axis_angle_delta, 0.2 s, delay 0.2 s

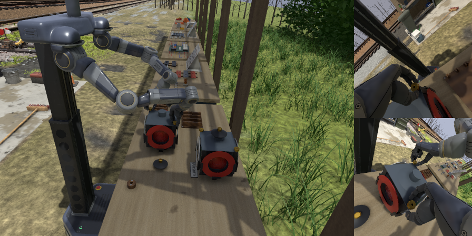R 540 -76 214, 0 1 -100, -49 87 1, 32, tips 15 24 125, 23 70 126, 7 71 126, -10 40 66, -21 39 59. L 382 82 215, 0 0 -100, 100 -2 0, 17, tips 15 -31 124, 24 -63 126, 5 -63 125, -10 -42 56, -22 -42 50. Base. Camera 553 -1158 841, 0 87 -48, 100 3 5

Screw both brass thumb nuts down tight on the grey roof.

right position: 0.0 0.1 0.1; rotation: 0.00 0.00 1.00 15.0; gripper: 3.2; thumb: 0.0 0.0 0.0; index: 0.0 0.0 0.0; middle: 0.0 0.0 0.0; ring: 0.0 0.0 0.0; little: 0.0 0.0 0.0
left position: -0.1 0.1 0.0; rotation: 0.00 0.00 -1.00 16.5; gripper: 0.2; thumb: 0.2 -2.0 -0.7; index: -0.2 1.2 -0.4; middle: 0.0 1.0 -0.4; ring: 0.0 0.0 0.0; little: 0.0 0.0 0.0
base: 0.0 0.0 0.0
